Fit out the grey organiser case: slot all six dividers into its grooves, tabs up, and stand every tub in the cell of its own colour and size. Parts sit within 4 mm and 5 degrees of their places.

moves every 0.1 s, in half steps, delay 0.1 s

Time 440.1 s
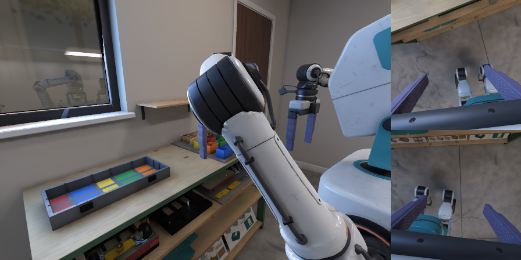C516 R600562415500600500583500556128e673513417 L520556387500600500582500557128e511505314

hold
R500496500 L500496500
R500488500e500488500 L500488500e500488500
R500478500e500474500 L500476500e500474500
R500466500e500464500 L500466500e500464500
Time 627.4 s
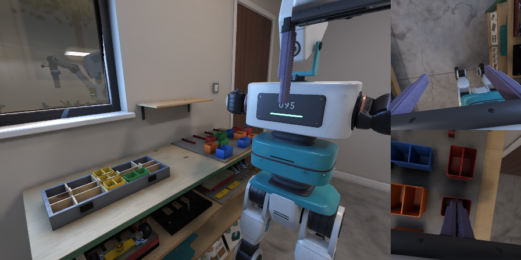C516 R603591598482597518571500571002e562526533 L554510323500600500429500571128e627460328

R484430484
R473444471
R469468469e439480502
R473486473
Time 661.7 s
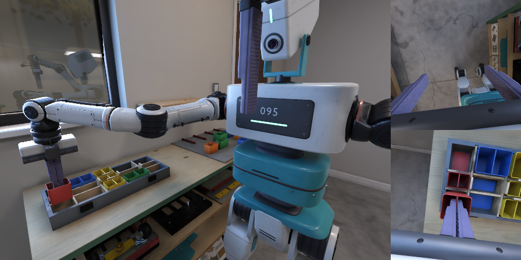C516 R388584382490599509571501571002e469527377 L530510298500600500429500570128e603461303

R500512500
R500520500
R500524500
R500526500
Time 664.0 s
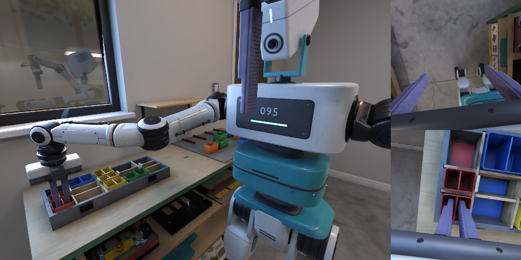C516 R388599382490599509571501571013e470535377 L530510298500600500429500570128e603461303

R504452496
R504450496
R504462496
R502476496
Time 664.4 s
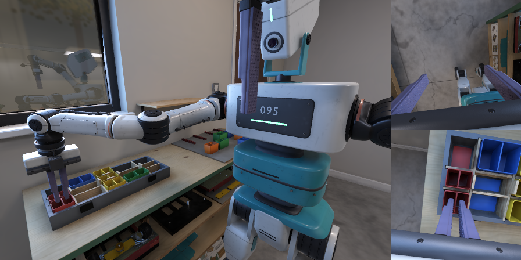C516 R389590381490599509571501571013e471529376 L530511298500600500429500570128e603460303

hold
R500498500
hold
hold
B495500500
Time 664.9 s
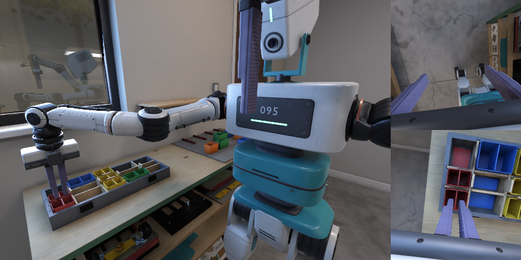C516 R389588381490599509571501571013e470529376 L530510298500600500429500570128e603460303

B482500499
B468500497
B459500496
B459500496
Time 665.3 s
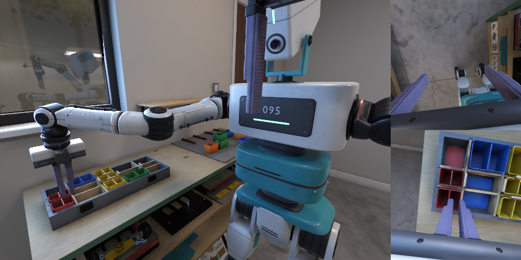C516 R397588391490599509571501570013e479529385 L538510307500600500429500570128e611460312

B470500498
B487500499
hold
hold
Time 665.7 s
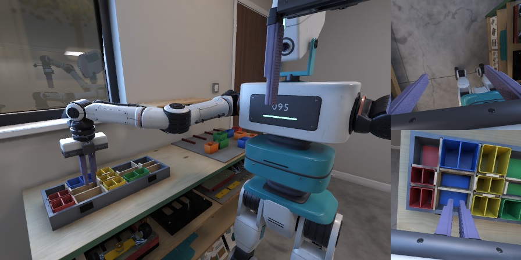C516 R403588397490599509571501570013e485529391 L543510313500600500429500571128e616460317

hold
hold
hold
hold
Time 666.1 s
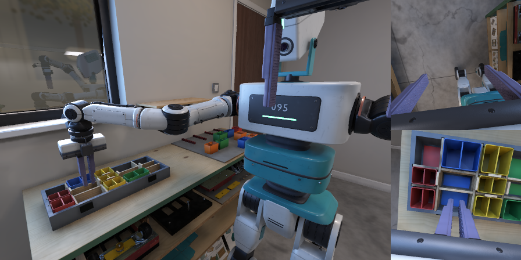C516 R403588397490599509571501570013e484529391 L543510313500600500429500571128e616460317

R510500515500500500504
R525498533
R541498555
R553498572498500498500
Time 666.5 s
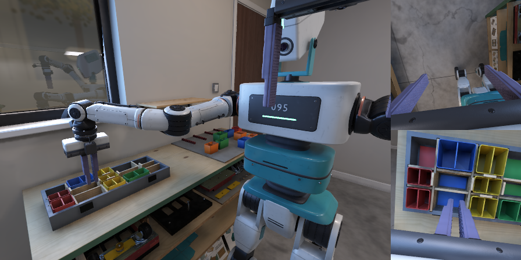C516 R408587404490599508571501570017e488531387 L543510313500600500429500571128e616460317

R560496581
R564496583e524506482
R568498584500500496500e517504488
R567498585e511504493
